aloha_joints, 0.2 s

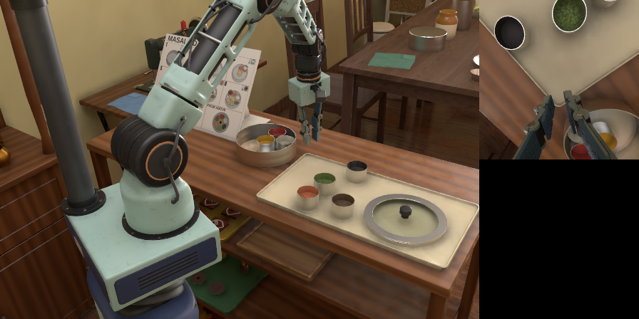R joints -5 44 21 90 -21 44 -52, 575 199 956, 10 4 -99, -99 7 -9, 20. Torso joints 420. Base. Camera -225 -736 1617, 44 74 -51, 84 -54 -6
[-0.089, 0.761, 0.374, 1.566, -0.361, 0.773, -0.900, 0.14, 0.420, 0.000, 0.000, 0.000]

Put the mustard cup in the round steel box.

[-0.021, 0.742, 0.376, 1.608, -0.296, 0.709, -0.853, 0.14, 0.420, 0.000, 0.000, 0.000]
